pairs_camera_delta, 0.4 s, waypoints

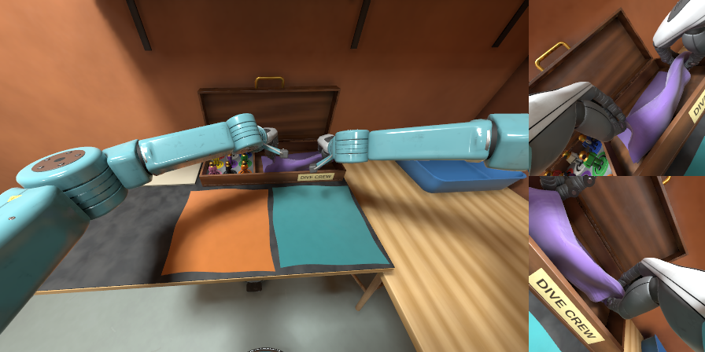R 209 -56 604, 25 48 84, -13 -85 51, 0, tips 16 41 122, 21 55 125, 4 57 124. L 26 -69 586, 15 54 83, -25 83 -49, 0, tips 15 -43 122, 21 -55 125, 5 -53 123. Base. Head -3 43. Camera 426, 0 -73 -68

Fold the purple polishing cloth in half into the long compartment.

R: position x=+0 y=-12 z=+18 rotation rx=+2.1 ry=-3.5 rz=+2.4 grip=+1 thumb thumb_x=+1 thumb_y=+8 thumb_z=-3 index index_x=-1 index_y=-8 index_z=-3 middle middle_x=+0 middle_y=-2 middle_z=-1 | L: position x=-1 y=-14 z=+29 rotation rx=+2.4 ry=-0.7 rz=+0.1 grip=+1 thumb thumb_x=+1 thumb_y=-6 thumb_z=-2 index index_x=-1 index_y=+7 index_z=-3 middle middle_x=+0 middle_y=+0 middle_z=+0 | base forward=+0 left=+0 turn_left=+0.0 | head pan=+0.0 tilt=-0.1
